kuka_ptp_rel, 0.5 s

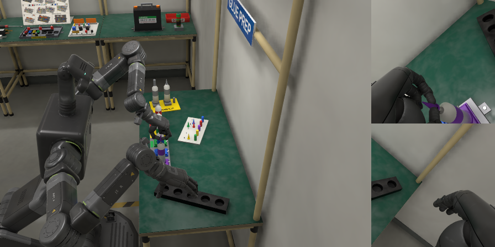R joints 127 81 -86 115 89 -83 29, 450 -369 1022, 0 0 -100, 100 9 0, 96, tips 15 -12 123, 21 106 124, 4 106 125, -13 107 122, -28 104 102. L joints 131 30 -109 131 70 -75 101, 416 56 909, 0 0 -100, -100 8 0, 0, tips 18 -35 106, 19 -54 108, 6 -45 63, -10 -43 56, -22 -42 51. Torso joints 179. Base. Camera 401 -1154 1898, 8 80 -60, 99 -10 0

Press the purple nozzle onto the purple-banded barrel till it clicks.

L: PTP_REL {A1 -0.61, A2 -1.72, A3 -1.61, A4 3.05, A5 -7.33, A6 -2.71, A7 5.60}
